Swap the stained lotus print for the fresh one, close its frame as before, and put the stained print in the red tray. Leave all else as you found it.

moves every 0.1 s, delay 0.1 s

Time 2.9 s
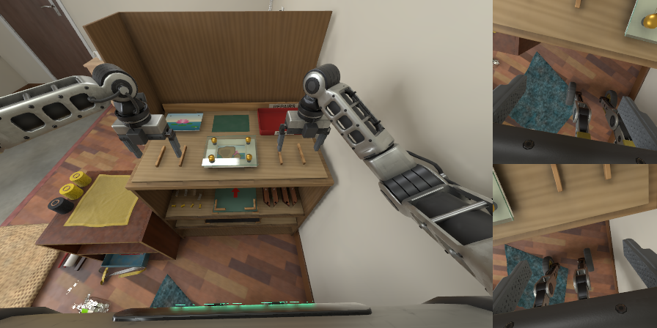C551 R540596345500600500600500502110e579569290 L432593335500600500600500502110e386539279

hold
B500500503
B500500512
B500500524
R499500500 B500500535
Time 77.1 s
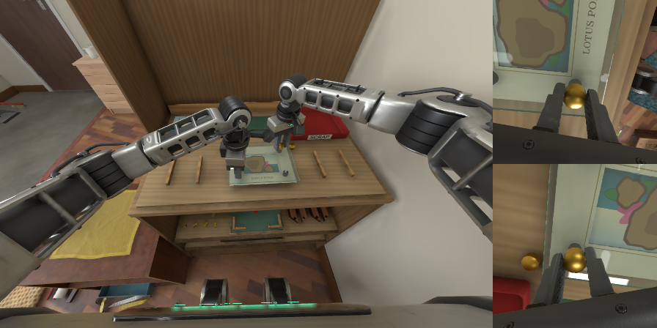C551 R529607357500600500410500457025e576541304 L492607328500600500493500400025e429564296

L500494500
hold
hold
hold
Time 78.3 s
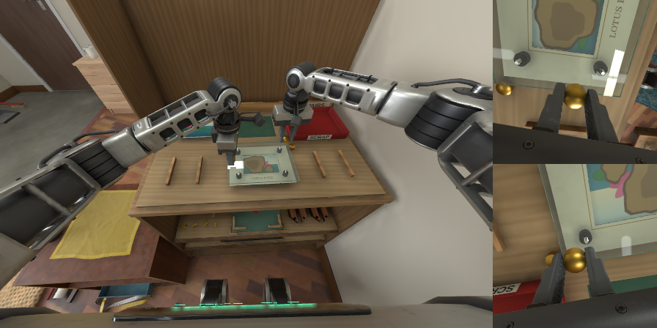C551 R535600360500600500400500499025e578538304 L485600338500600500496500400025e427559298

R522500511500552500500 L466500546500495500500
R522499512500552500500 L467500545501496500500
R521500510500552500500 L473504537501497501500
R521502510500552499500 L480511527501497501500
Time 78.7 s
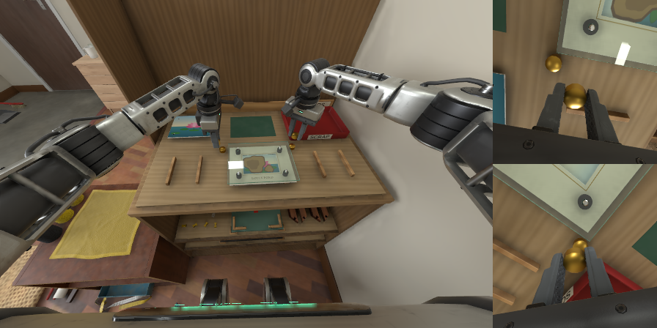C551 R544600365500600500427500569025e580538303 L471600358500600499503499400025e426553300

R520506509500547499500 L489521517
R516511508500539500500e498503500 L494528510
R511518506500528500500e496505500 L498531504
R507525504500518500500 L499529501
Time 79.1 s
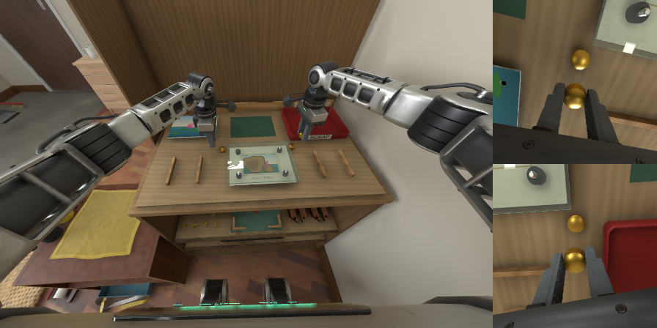C551 R552604368500600500483500599025e580540303 L466610364500600500505500400025e431553301

R503530502500508500500 L500523499
R501530501 L500514499
R500523499 L500506500
R499515499501500500500
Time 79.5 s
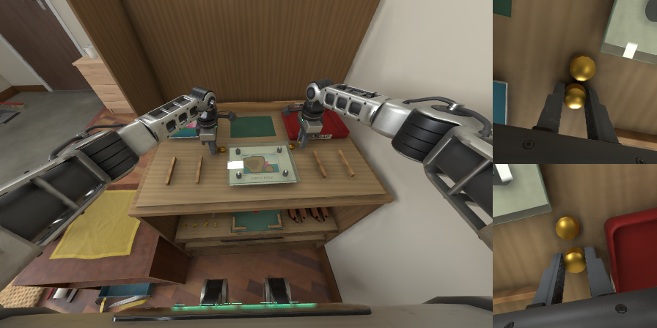C551 R553616369500600499494501600025e577545303 L466619364500600500505500400025e433556300

R500506500
R500502500
hold
hold
R500500500499500500515 L500500500500499500515
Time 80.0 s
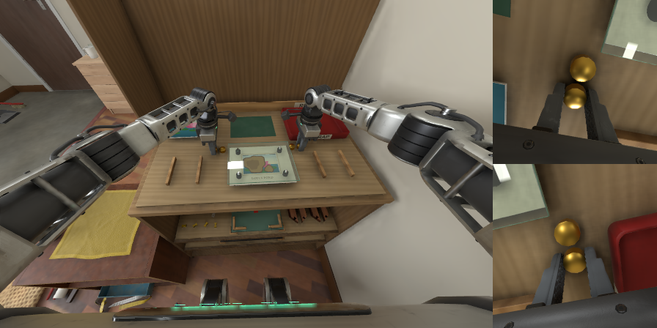C551 R553619369500600500494500600025e576547302 L466619364500600500505500400025e433556300

hold
R500500500500500500500
hold
R500495500 L500495500
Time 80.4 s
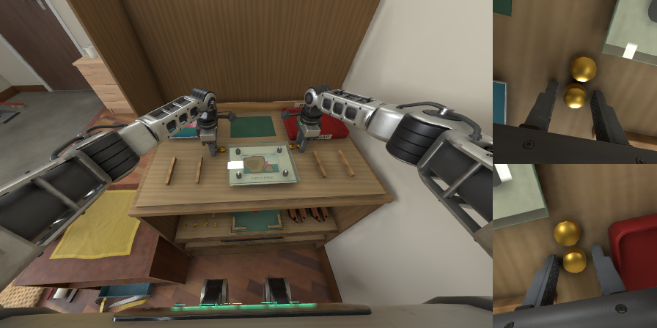C551 R553619369500600500494500600040e575547303 L466619364500600500506500400040e433556300

R500485500 L500485500
R500473500500501500500 L501473500500501500500
R499464498501503500500 L502464499501503499500
R495465495502509501500e518483496 L505465496502509499500
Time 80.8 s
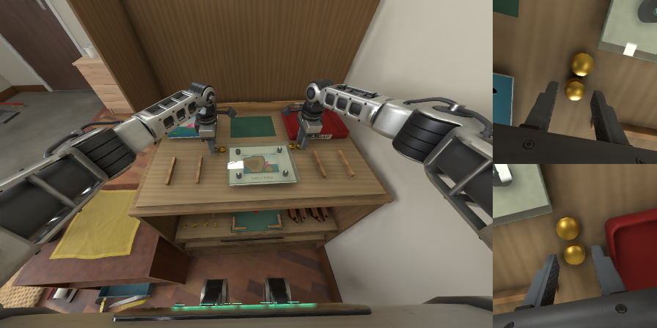C551 R553613369500600500495500600040e578544303 L466613364500600500505500400040e431554301

R491473491504517503500e521485495 L509473492504517499500
R485483486505526505500e524493490 L516483487507526499500
R481490481507535507500 L521491483510535499500
R477494478507542510500 L525495480512540500500
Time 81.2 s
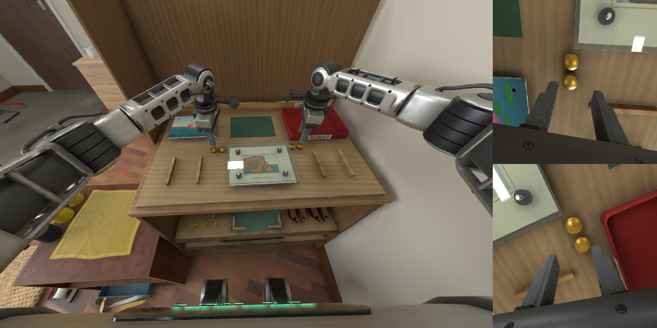C551 R549601365497600506518495598040e587539300 L470601361502600506481507402040e425552301

R476496476507544513500 L527496479513542502500
R476497476506545514500 L527497479514542504500
R475497476505545516500 L527497480515541505500
R476497477504542517500e513507488 L526497480515539506500
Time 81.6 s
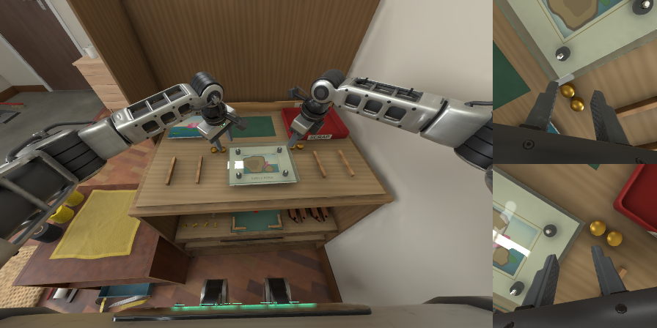C551 R539599356489597522574494567040e597542293 L481599352508597523429522433040e419554298

R478497478503539518500 L524496481514536508500
R482497482502533516500 L519497485512529508500
R487498487501524512500 L514498489509520505500
R493499493500514507500 L508499494505512503500
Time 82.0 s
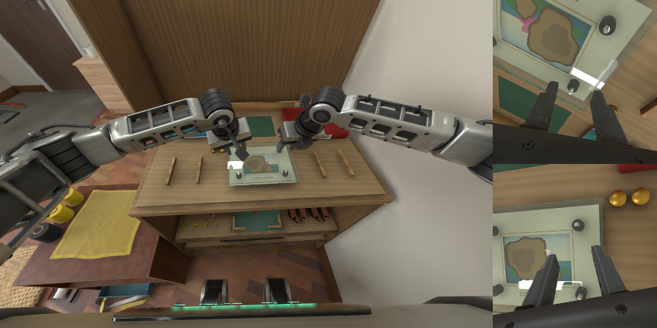C551 R530597346482592535598513517040e601546289 L491598344514592537404521483040e417553298

R497500497 L503499498
hold
L500500500
hold
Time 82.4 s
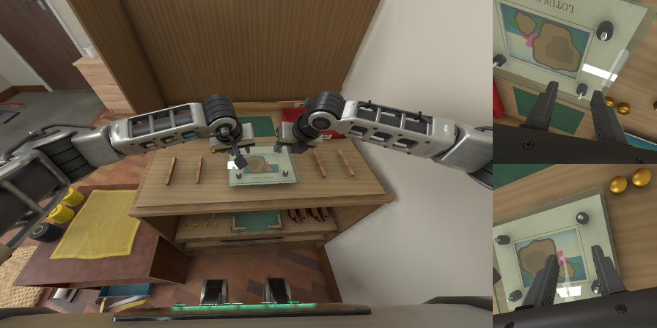C551 R528597344481591538598519505040e601547288 L493597343515591539402519495040e417553298

hold
R500500500500500500540 L500500500500500500540
R500500500500500500540 L500500500500500500540
R500500500500500500540 L500500500500500500540
R500500500500500500528 L500500500500500500528
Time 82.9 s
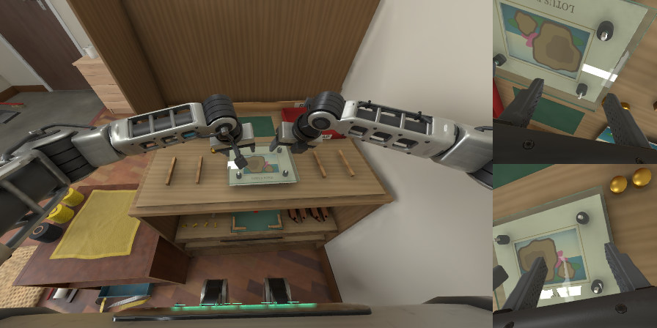C551 R528597344481591538598519505080e601547288 L493597343515591539402519495080e417553298

hold
hold
R500504500 L500504500
R500511500 L500511500
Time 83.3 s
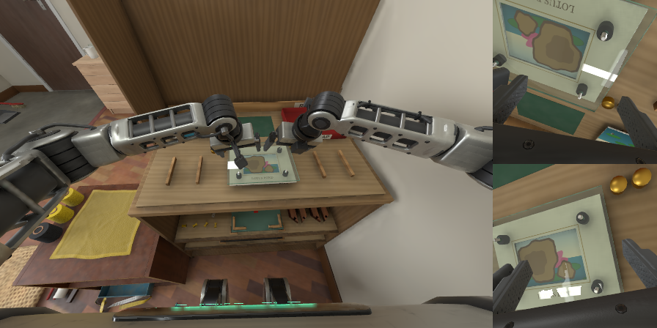C551 R528597345481591538598519505108e601547288 L493597343515591539402519495108e417553298

R500518500 L500518499
R500521500500499500500 L500521499
R500520500 L500520499
R501516500 L500516500
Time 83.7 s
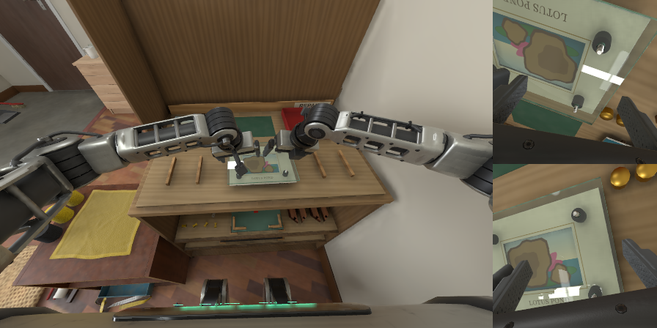C551 R528605344480591537598519506108e601550287 L493605342515591539402519495108e417556296

R500510500 L500511500
R500504500
hold
hold
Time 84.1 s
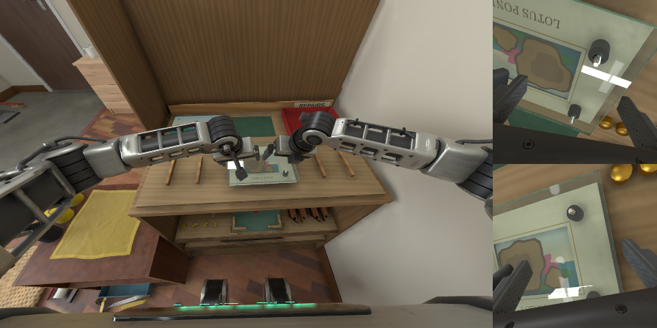C551 R528608345480591538598519506108e600552287 L493609342515591539402519495108e417558295

R500500500500500500473 L500500500500499500473
hold
hold
hold
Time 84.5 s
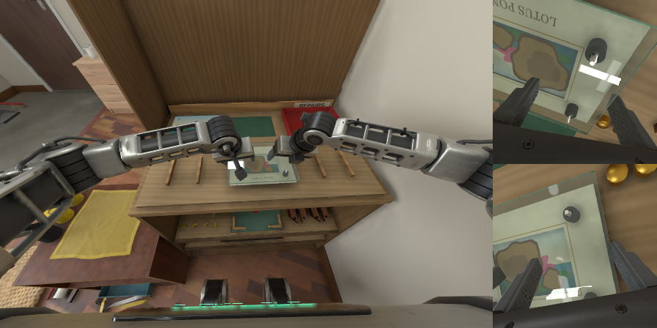C551 R529609345481591538598518506082e601552286 L492609342514591539402518493082e417558295

R496494499 L504494499
R496486499 L504485500
R493480499 L501479499
R488479498e497490507 L496479498
R478483496 L486484497
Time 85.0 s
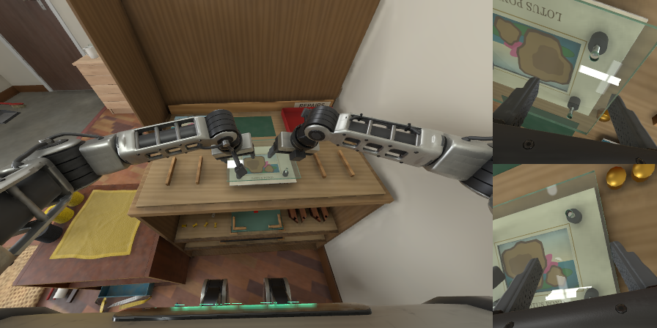C551 R529604345481591538598518506082e601550287 L492604342514591539402518493082e417556296

R465490493 L473491494
R451496490 L459496492
R440499488 L448498490
R435499487500500501500 L443499489
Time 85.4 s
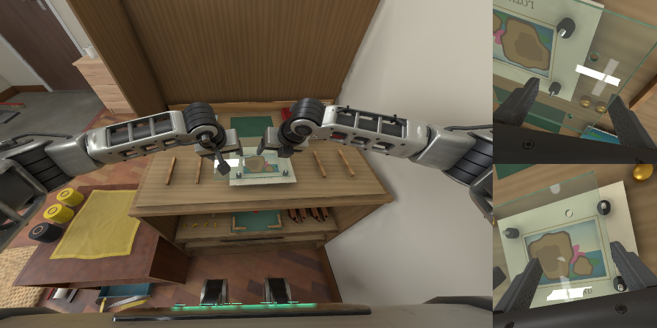C551 R517600342481591538598518506082e593550293 L480600340514591539402518493082e405554292

R433499487e446506521 L441499487
R433499487e443503518 L441499487
R433498487e441503513 L441499488
R435499486e442504507 L443500489500502499500
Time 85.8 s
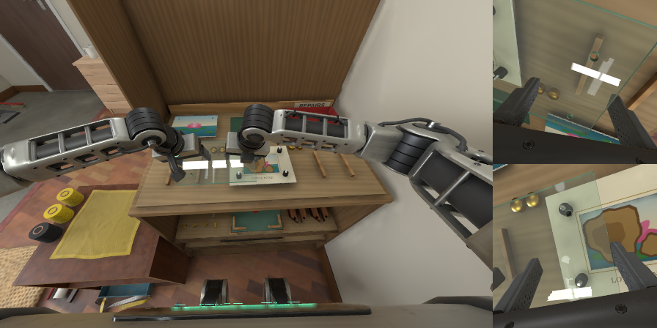C551 R491600338482591538598517505082e571553302 L454600335514591540402518493082e385549275

R439500487e445503502 L447500489
R451505489e455503499 L459505491
R466512493e470505496 L474513494
R480520496e483509495 L487521497
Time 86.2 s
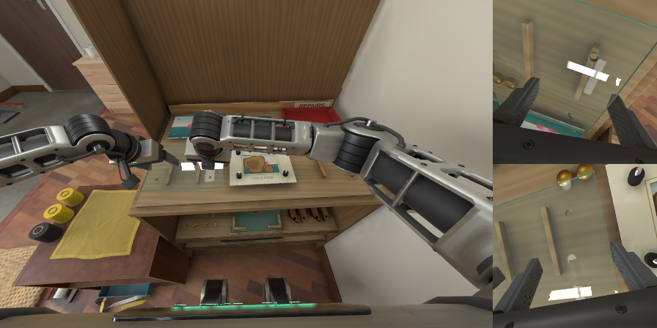C551 R468601333482591538598517505082e549554304 L431601331514591539402518494082e374542258

R489526497e492512494 L497526499
R494525498 L502525499
R496518498 L504519499
R496510498 L504511500
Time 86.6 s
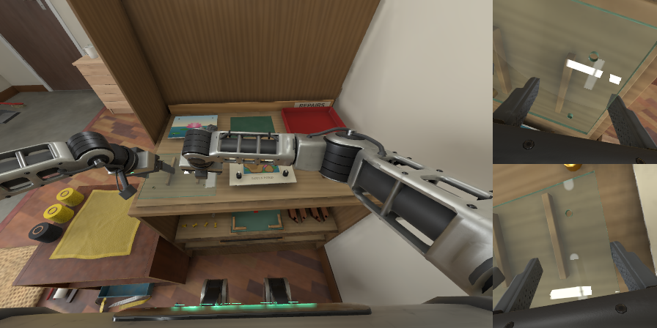C551 R463611332482591537598518505082e545558301 L427611330514591539402518494082e373543256

R496504498 L504504500
hold
L504499500
hold
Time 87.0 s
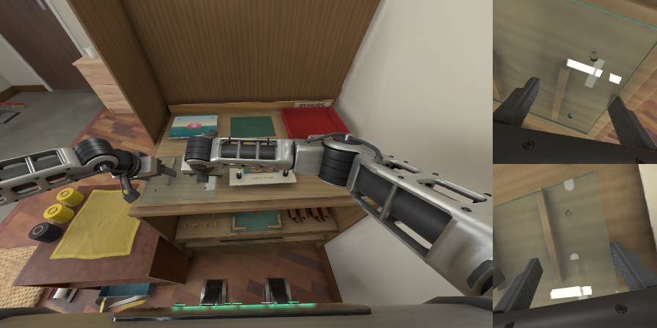C551 R463615332482591538598518505082e544560301 L427614330514591539402518494082e374545256

R496498499500500502518 L504499500501500499518
hold
hold
hold
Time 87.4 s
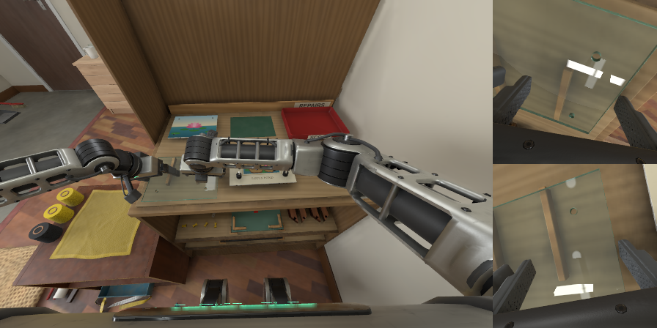C551 R462614332480591538598519505100e544560301 L428614330515590540402519494100e374545256

R500495500 L500495500
R500485500 L500485500
R502475500500499499500 L501475501500501500500
R504470500500497498500 L503469502499503501500
R511471500500493497500 L508472504499507503500
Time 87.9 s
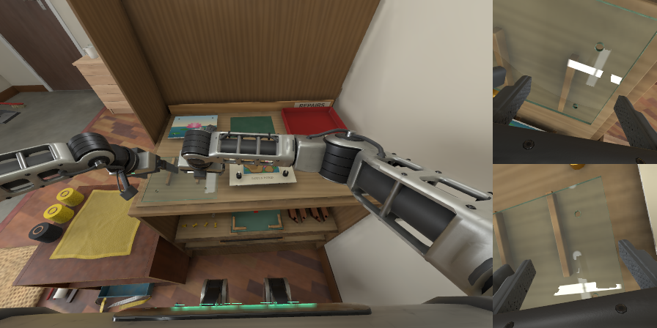C551 R462608332481591538598519505100e545557302 L428608330515590540402519495100e373543255

R522479500499488494500e520483508 L515479507499512506500
R536488501498480490500e531482508 L525488511497520510500e514502532
R549496500498472487500e542483505 L535495516496528513500
R558501500497467485500 L542500519495533514500
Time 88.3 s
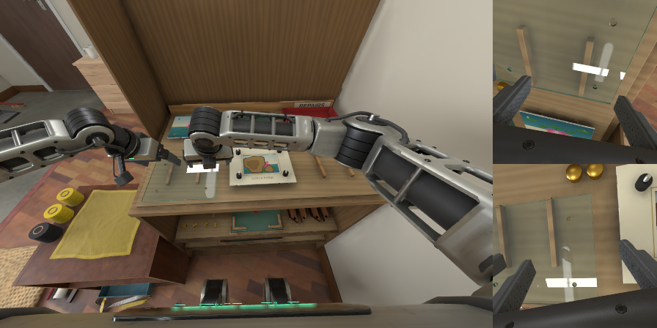C551 R472599332482593533597510523100e553550305 L434599333514593535401510513100e376542263

R562502499496464485500 L546502520495536514500
R561502499495462486500 L549501521495538513500
R559501499495462487500 L553501521494538512500
R556501498494462488500 L555501521493538511500
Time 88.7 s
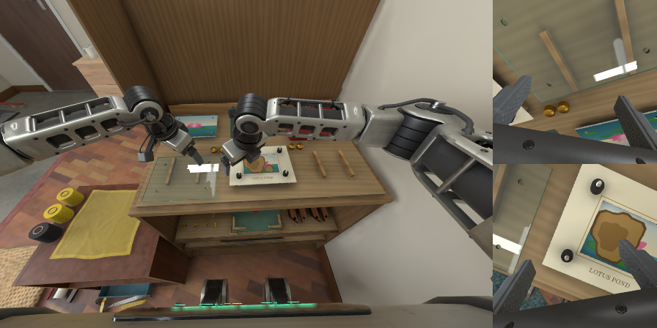C551 R497599332488597521573494569100e574544304 L453599342509597522421494561100e392545285

R552501498493463490500 L556501520493537509500
R547501499493465491500 L554500519493535507500
R543501499494467493500e522490490 L550500518494532506500
R534503499495473495500e516493492 L541503515495526504500
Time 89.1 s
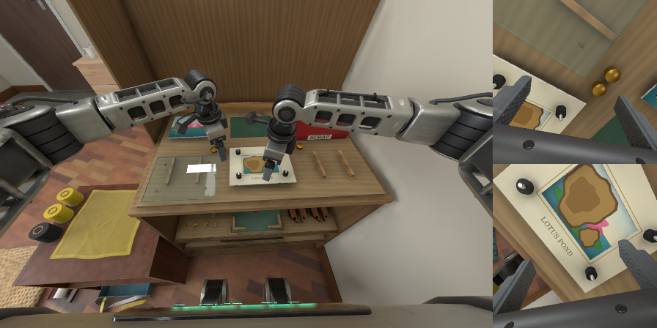C551 R519600331495600507526494596100e588540299 L477600350503600507464495593100e418543301

R524507499496481497500e511496494 L529507510496519502500
R514515500497489498500e504503497 L516515506498511501500
R506524500 L507524504499505500500
R501527499500499499500 L502527502
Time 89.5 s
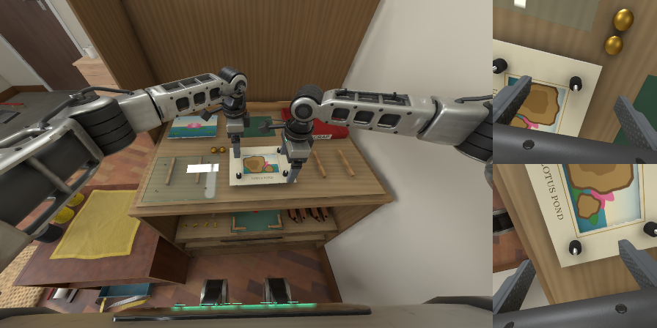C551 R530603331499600500496500600100e593538296 L490603355500600500493500600100e438542305

R500522500 L501522500
R500513500 L500513500
R500506500 L500506500
hold
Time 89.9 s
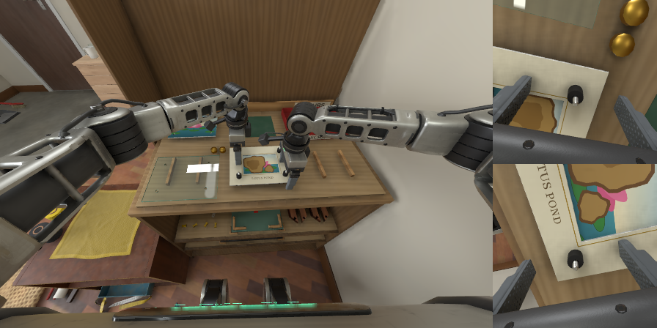C551 R531612330500600500495500600100e593543296 L491612355500600499495501600100e441547304

hold
hold
R500499500500500500460 L500500500500500500460
R500499500500500500460 L500500500500500500460
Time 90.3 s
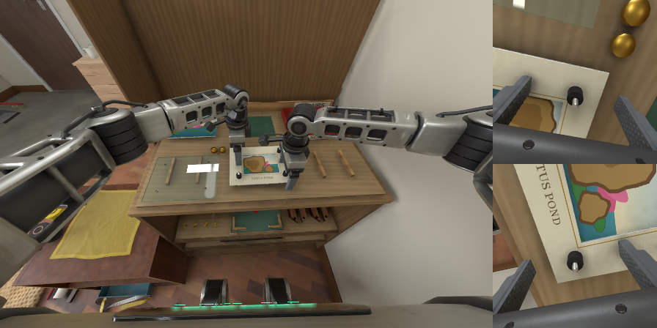C551 R531612330500600500495500600100e592543296 L491612355500600499495501600100e441547304

R500500500500500500460 L500500500500500500460
R500500500500500500460 L500500500500500500460
R500500500500500500460 L500500500500500500465
R500500500500500500484
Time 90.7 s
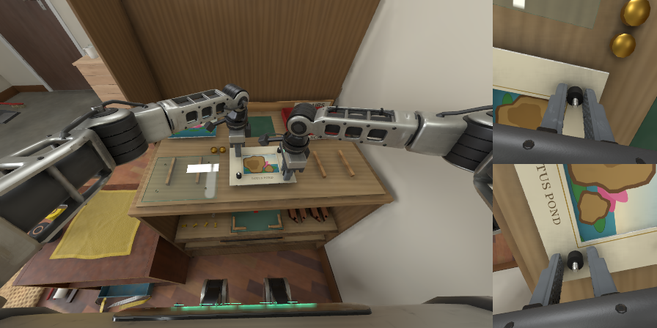C551 R531612330500600500495500600018e592543296 L491612355500600499495501600017e441547304

hold
hold
R500497500 L500497500
R500492500 L500491500
R500485500 L500484500
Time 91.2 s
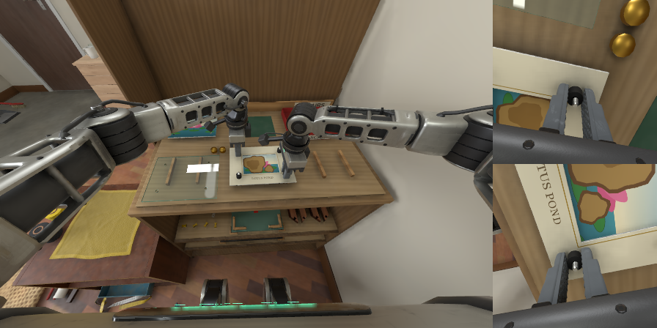C551 R531611330500600500495500600017e592543296 L491612355500600499495501600017e441547304

R500478500 L499478500
R502477502 L497477501
R505480506 L493480502
R511487514 L484487504
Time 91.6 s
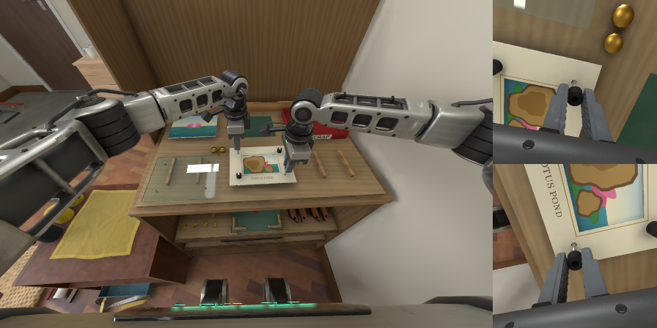C551 R531603331500600500495500600017e594539296 L490603356500600500495500600017e439543305

R519494525 L471494508
R527498536 L458499511
R533500545 L449500513
R536500549e493496505 L449503513
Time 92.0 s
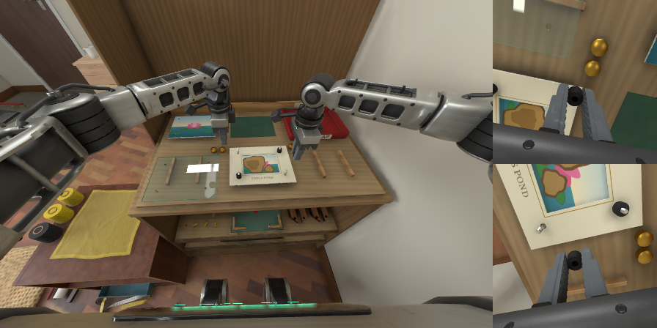C551 R541600343500600500495500600017e594537296 L476600359500600500495500600017e431541305

R537500550e487495509 L457507511
R535502545 L470515508
R529506537 L482523505
R521514527 L491530502
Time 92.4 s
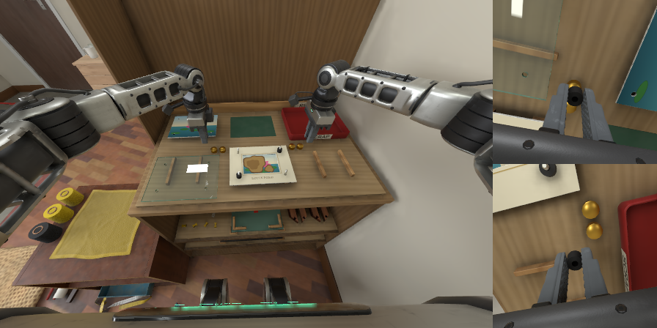C551 R556600363500600499495501600017e589536299 L460604363500600499495501600017e422541303

R513523518 L496532501
R506530509 L500527500
R502533503 L501519500
R500529500 L500511500
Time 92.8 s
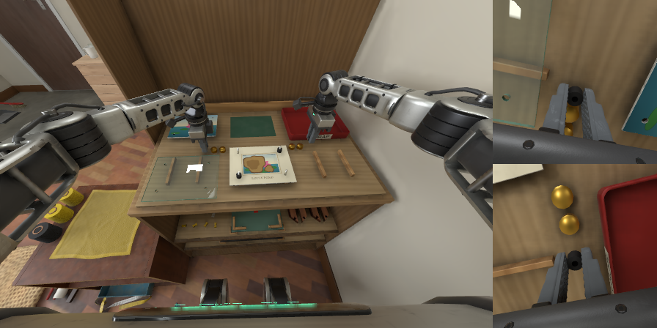C551 R561611369500600500495500600017e582541302 L458617364500600499495501600017e424547302

R499521500
R500512500
hold
L500500500
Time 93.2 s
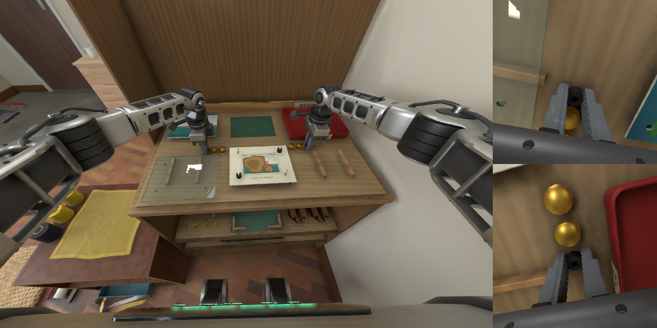C551 R561618369500600500495500600017e579546302 L458618364500600499495501600017e425548302

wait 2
R500500500500500500515 L501500500500500500515
hold
L500500500
hold
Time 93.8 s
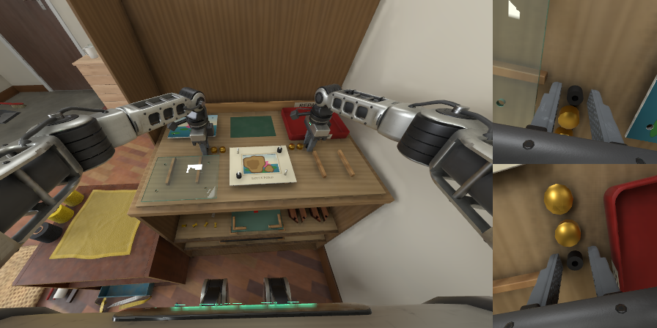C551 R561618369500600500495500600032e579546302 L458619364500600500495500600032e425548302

R500494501 L500494500
R500484501 L500484500
R499472500 L500472499
R498464499e510480500 L502464498
R494465497 L507465493
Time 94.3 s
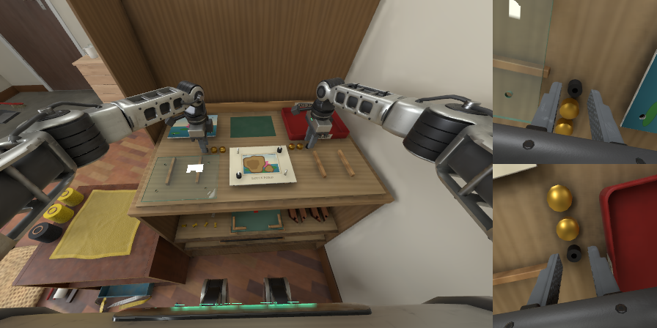C551 R561612369500600500495500600032e581543302 L458612364500600500495500600032e423545302

R488474495 L513474487
R480485492 L521485478
R471493489 L531493468
R465498487 L538498460
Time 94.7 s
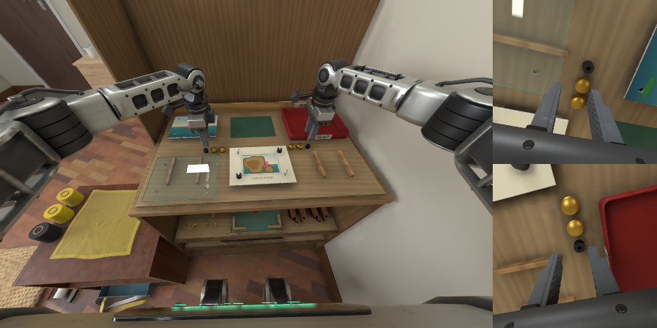C551 R556601367500600500495500600032e584537301 L464601358500600500495500600032e419541302

R462499485 L542500456
R462499485 L542499456
R463499486e488499505 L540499458
R469502488e490497504 L533502466
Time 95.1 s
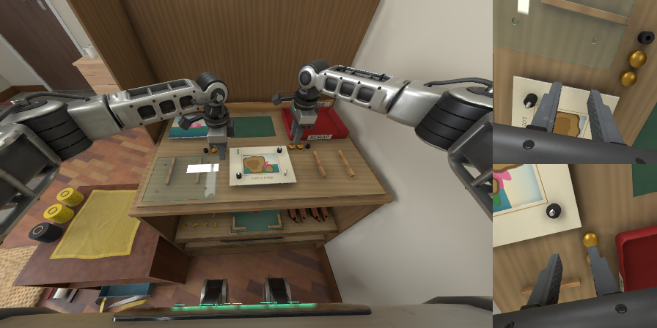C551 R540600361500600500495500600032e581538303 L481600340500600500495500600032e420542302

R478506492e491502503 L524506476
R487514495e493508501 L514514485
R494523498e494511500 L507523493500500500500
R499527499 L503527498
